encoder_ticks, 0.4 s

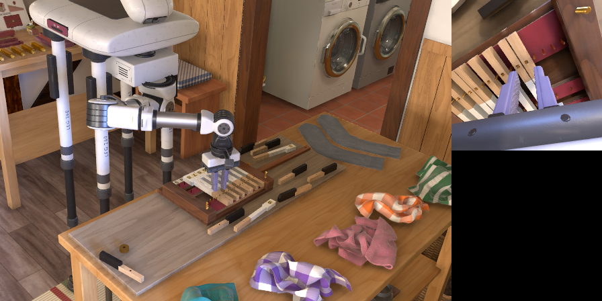R joints 73 108 -81 119 -71 88 63, 644 -74 83, 0 0 -100, -28 -96 0, 21. Torso joints 578. Base. Camera 1625 -1131 1043, -58 64 -50, 71 70 7
2878,3273,1121,3401,1246,3054,2769,21,578,0,0,2048

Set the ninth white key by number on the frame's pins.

2727,3283,1050,3207,1235,3056,3248,21,579,0,0,2048
